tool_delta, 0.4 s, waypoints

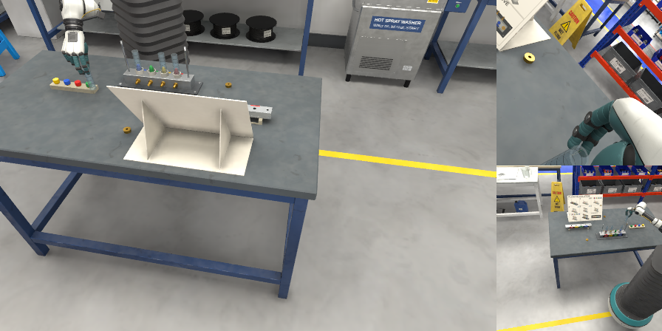R -616 670 1173, -1 100 -1, 11 -1 -99, 18, tips 15 31 124, 23 64 125, 6 64 125, -10 43 56, -22 42 51. Base. Camera 1663, 1 71 70, 100 -1 0

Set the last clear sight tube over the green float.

R640448462500501483485t501512496i499493498m500494498r500500500l500500500 B500500500
